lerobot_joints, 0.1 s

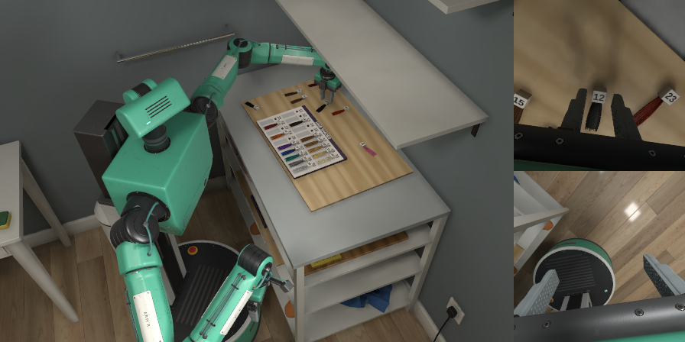R joints 47 51 -42 132 77 -116 67, 425 -253 104, 1 -1 -100, -1 -100 1, 110. L joints 51 90 -63 72 94 -78 47, 431 783 39, 0 0 -100, 91 -41 0, 32. Torso joints 547. Base. Camera 689 -875 1389, -24 64 -73, 96 28 -7
{"right_j1.pos": 46.6, "right_j2.pos": 51.3, "right_j3.pos": -41.5, "right_j4.pos": 132.0, "right_j5.pos": 76.8, "right_j6.pos": -115.6, "right_j7.pos": 66.9, "right_grip.pos": 100, "left_j1.pos": 51.0, "left_j2.pos": 89.9, "left_j3.pos": -63.1, "left_j4.pos": 72.1, "left_j5.pos": 93.7, "left_j6.pos": -78.2, "left_j7.pos": 47.5, "left_grip.pos": 29, "t1.pos": 546.9, "forward.pos": 0.0, "left.pos": 0.0, "turn_left.pos": 0.0}

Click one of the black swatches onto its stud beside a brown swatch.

{"right_j1.pos": 46.5, "right_j2.pos": 51.3, "right_j3.pos": -41.5, "right_j4.pos": 132.0, "right_j5.pos": 76.8, "right_j6.pos": -115.5, "right_j7.pos": 66.9, "right_grip.pos": 100, "left_j1.pos": 50.0, "left_j2.pos": 89.4, "left_j3.pos": -63.7, "left_j4.pos": 71.7, "left_j5.pos": 93.9, "left_j6.pos": -76.7, "left_j7.pos": 47.3, "left_grip.pos": 29, "t1.pos": 546.9, "forward.pos": 0.0, "left.pos": 0.1, "turn_left.pos": 0.0}
